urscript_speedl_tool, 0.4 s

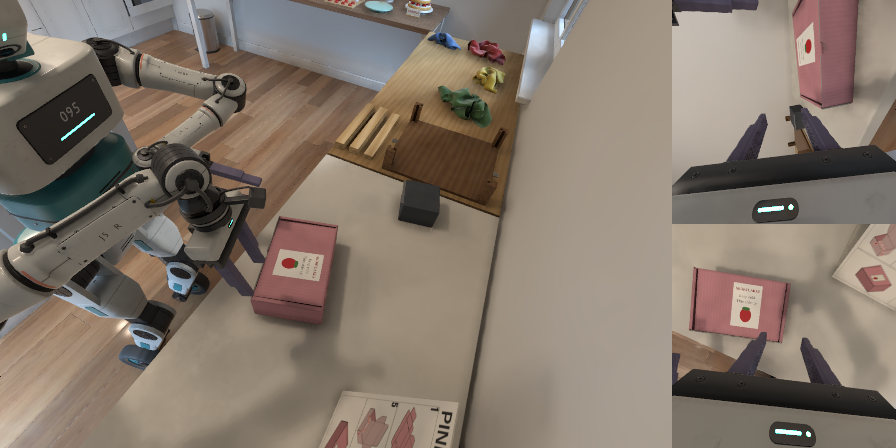R -124 543 314, 24 97 -3, -14 0 -99, 64. L -160 561 558, 98 17 -14, -17 98 2, 64. Base. Camera 740, 6 77 64, 100 -8 0

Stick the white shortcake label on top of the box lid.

speedl(in_tool([-0.007, 0.046, -0.019, 0.00, 0.00, 0.00]), a=5) # right
rq_move(128) # right
speedl(in_tool([0.000, 0.000, 0.000, 0.00, 0.00, 0.00]), a=5) # left
rq_move(127) # left
set_base([0.000, 0.000, 0.000])
